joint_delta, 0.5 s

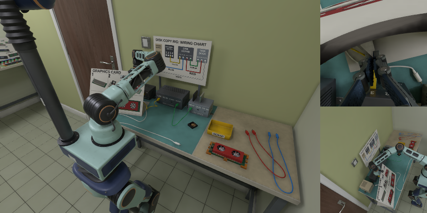R joints 13 73 75 76 -59 92 -139, 508 217 936, -26 -8 -96, -30 95 0, 3. Torso joints 381. Base. Camera -301 -499 1527, 70 45 -56, 53 -85 -2

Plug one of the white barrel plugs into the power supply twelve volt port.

R499500499499501502501527 B500500500
